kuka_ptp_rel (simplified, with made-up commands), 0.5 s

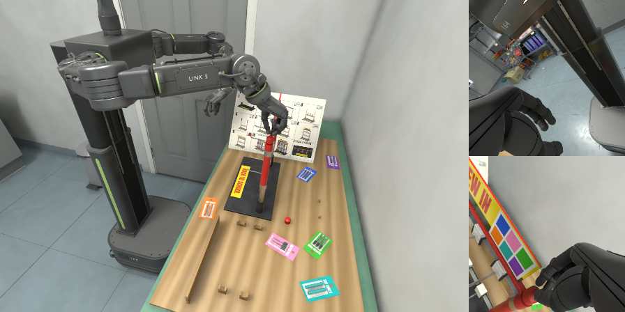R joints 105 40 -99 73 92 -58 15, 668 -217 362, -1 0 -100, 95 32 0, 2, tips 13 32 104, 20 47 106, 5 46 105, -8 34 56, -18 33 50. L joints 89 47 -101 106 129 -72 -88, 381 113 212, -6 -6 -100, 73 68 -9, 21, tips 12 -23 105, 20 -57 106, 5 -57 105, -8 -34 55, -18 -33 50. Torso joints 811. Base. Camera 688 -805 706, -16 78 -60, 97 24 4

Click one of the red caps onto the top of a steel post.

R: PTP_REL {A1 -0.61, A2 0.56, A3 -0.43, A4 1.44, A5 -1.49, A6 1.19, A7 1.10}
R: GRIP(2.6)
L: GRIP(21.2)
